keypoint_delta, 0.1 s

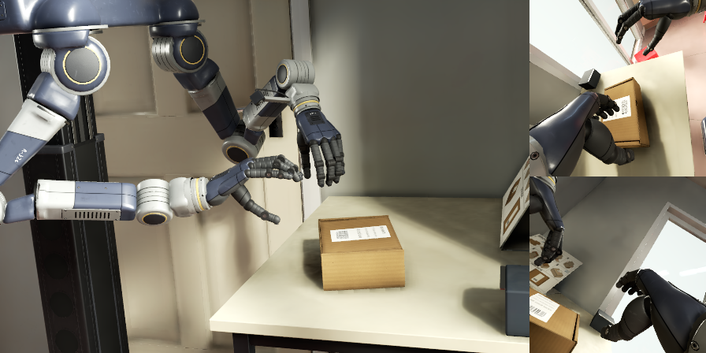R 13 310 1248, 86 50 -6, 50 -87 -3, 76, tips 15 1 125, 21 92 125, 4 92 125, -13 93 122, -27 93 107. L 83 325 1461, 1 100 -1, -32 1 95, 74, tips 15 -2 125, 21 -91 125, 4 -91 125, -13 -91 122, -27 -90 109. Base. Camera 498, -2 21 98, 100 7 0

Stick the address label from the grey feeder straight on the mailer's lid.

R500500500503497500498505500t500500500i500500500m500500500r500500500l500500500 L488477550490500495504502510t501501500i500500500m500500500r500500500l499498499 B500500500
